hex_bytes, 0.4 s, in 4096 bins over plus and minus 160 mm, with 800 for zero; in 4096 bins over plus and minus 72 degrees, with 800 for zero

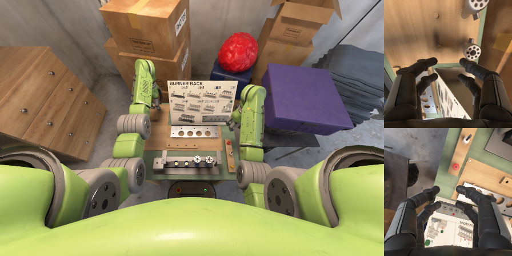R 247 648 358, 0 100 0, -94 0 -35, 30, tips 18 -23 147, 18 23 146, -18 23 146, -18 -23 147. L -223 657 525, 0 100 -2, 8 2 100, 42, tips 19 29 146, 18 -29 146, -18 -29 146, -18 29 146. Base. Head 0 62. Camera 801, 0 88 47, 100 0 0

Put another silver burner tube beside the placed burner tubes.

7FB803800800800800C3380080080080080080080080080080080080096CAB2859800800800AB0800800800800800800800800800800800800800800800800800
